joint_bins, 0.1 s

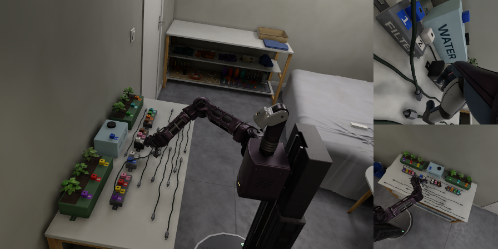R joints 102 37 -130 91 52 -75 74, 569 -297 53, -16 -50 -85, 95 -31 0, 25, tips 13 12 91, 14 62 92, 5 37 63, -8 34 56, -18 33 50. Torso joints 581. Base. Camera 365 904 1075, 2 -82 -57, -99 -10 12

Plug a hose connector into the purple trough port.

128 128 127 128 128 129 128 51 128 128 128 128 127 128 128 128 128 128 128 128 128 128 128 128 128 128 128
